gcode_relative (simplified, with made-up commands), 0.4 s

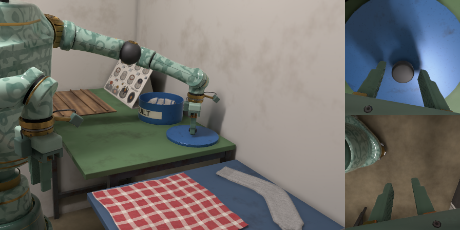R 328 -293 137, 0 0 -100, 87 -49 0, 30. L 591 419 36, 0 0 -100, 9 -100 0, 54. Base. Camera 703 -902 537, -14 94 -32, 98 17 7

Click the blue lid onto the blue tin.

T2 G91 G1 X0.4 Y0.0 Z-7.2
